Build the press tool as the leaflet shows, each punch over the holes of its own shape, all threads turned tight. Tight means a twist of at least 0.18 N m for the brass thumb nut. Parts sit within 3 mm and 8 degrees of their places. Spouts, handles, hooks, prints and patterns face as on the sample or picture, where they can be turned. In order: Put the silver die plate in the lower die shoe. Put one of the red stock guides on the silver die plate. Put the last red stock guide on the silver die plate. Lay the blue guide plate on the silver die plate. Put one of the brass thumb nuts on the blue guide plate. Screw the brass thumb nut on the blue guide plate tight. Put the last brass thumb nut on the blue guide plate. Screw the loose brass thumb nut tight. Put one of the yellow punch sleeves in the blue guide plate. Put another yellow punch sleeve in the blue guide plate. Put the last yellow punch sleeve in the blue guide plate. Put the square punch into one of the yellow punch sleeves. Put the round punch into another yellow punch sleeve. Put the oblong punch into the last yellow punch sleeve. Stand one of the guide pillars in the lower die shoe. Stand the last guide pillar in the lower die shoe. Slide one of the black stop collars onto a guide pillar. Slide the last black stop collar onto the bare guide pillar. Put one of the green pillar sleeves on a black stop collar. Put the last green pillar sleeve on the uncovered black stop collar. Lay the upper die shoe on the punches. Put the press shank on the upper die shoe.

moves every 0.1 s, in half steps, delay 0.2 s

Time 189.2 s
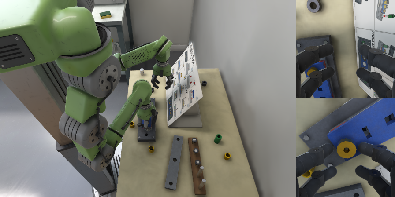C551 R489708380507600497542500591032t518476647i518524646m482522646r482478646e445657317 L509691431500600500599500484033t519525647i518476646m482476647r482524646e435650432

R499500515500390500500r500499500
R495500513500390500500
R491498513500392500500
R487498511501390498500
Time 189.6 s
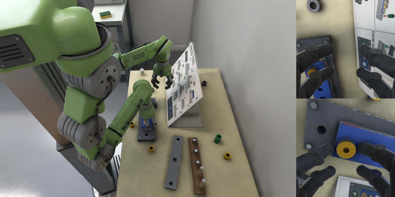C551 R490708384506600503452500588031t518476646i518524646m482524647r482477646e445656317 L509691431500600500599500484033t519525647i518476646m482476647r482524646e435650432

R486500509501390498500
R484500505500390500500
R485500503500390500500
R484500501500390500500
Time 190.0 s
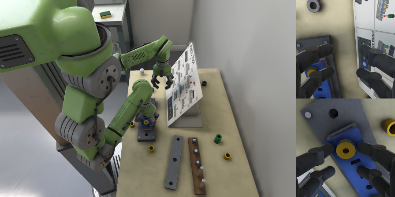C551 R487708386503600507406500534031t518476646i518524646m482524647r482476646e445655317 L509691431500600500599500484033t519525647i518476646m482476647r482524646e435650432

R483498498500390500500
R485498494500392500500
R487500491500390500500
R488500489501390498500
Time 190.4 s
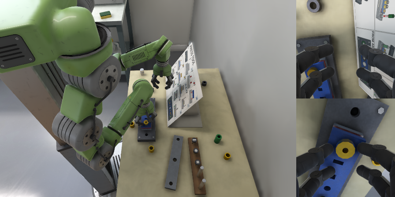C551 R484708385497600506411500454031t518476646i518524646m482524647r482476646e445654317 L509691431500600500599500484033t519525647i518476646m482476647r482524646e435650432

R490500486500390500500
R492500485500390500500
R497500485500390500500
R499500484500392500500
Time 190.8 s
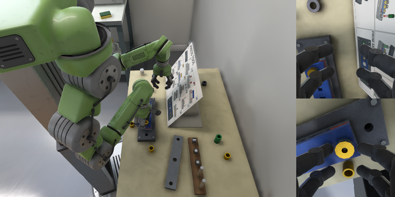C551 R482708383493600502474500403031t518476646i518524646m482524647r482476646e445652317 L509691431500600500599500484033t519525647i518476646m482476647r482524646e435650432

R502498488500404500500
R503498490501422498500
R501500494500454500500
R499500497500484500500
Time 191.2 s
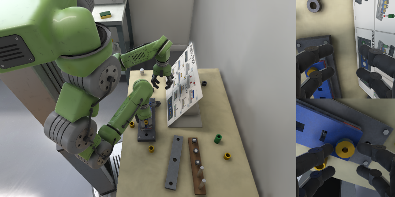C551 R482708379494600497553500415031t518476646i518524646m482524647r482476646e445649316 L509691431500600500599500484033t519525647i518476646m482476647r482524646e435650432

hold
hold
R499500502500508500500t500502500i500498500m500497500r500502500
R498498504500516500500t500504500i500495500m500495500r500504500
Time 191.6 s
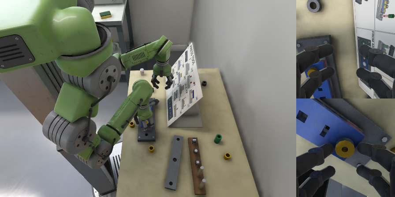C551 R482708379494600496559500419031t518476646i518524646m482524647r482476646e445648316 L509691431500600500599500484033t519525647i518476646m482476647r482524646e435650432

R496498503500520500500t500504500m500495500r500504500
R496500503500526500500t500504500i500495500m500495500r500504500
R496500507500548500500t500504500i500496500m500496500r500504500
R496500512500572500500t500503499i500496499m500495498r500504499
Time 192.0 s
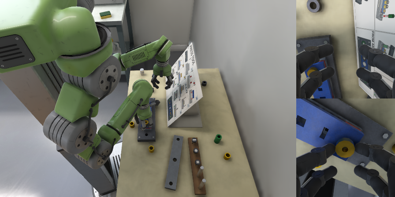C551 R482708379494600497548500412024t518480646i518520646m482519647r482480646e445649316 L509691431500600500599500484033t519525647i518476646m482476647r482524646e435650432

R498502512500594500500t500510496i500484494m500485494r500514495
R502502514500608500500t500517492i500474488m500476488r500523489
R503500515500614500500t500519491i500472486m500477488r500523488
R506500514500614500500t500520492i500471487m500484492r500517492
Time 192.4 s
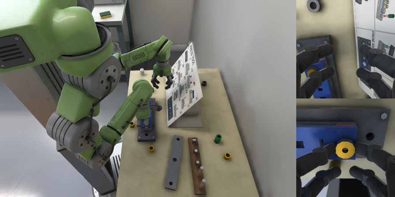C551 R481708383493600502481500402019t518482646i518517646m482505642r482492642e445651317 L509691431500600500599500484033t519525647i518476646m482476647r482524646e435650432

R510500512500614500500i500472487m500486493r500515493
R511500508500614500500t501519492i500473487
R513500505500614500500t501518493i500474488m500487494r500513494
R514500503500614500500t501516494i500476490m500489495r500511495
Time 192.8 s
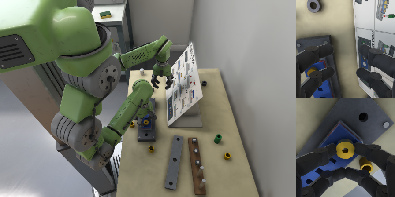C551 R483708385496600506419500441018t518483646i518517646m482504642r482494642e445653317 L509691431500600500599500484033t519525647i518476646m482476647r482524646e435650432

R516500499500614500500t500515494i500478491m500491496r500510496
R516500495500614500500t500514495i500479492m500492497r500508497
R514500491500614500500t500512495i500481492m500494497r500506497
R513500489500614500500t500510496i500483493m500496498r500505498
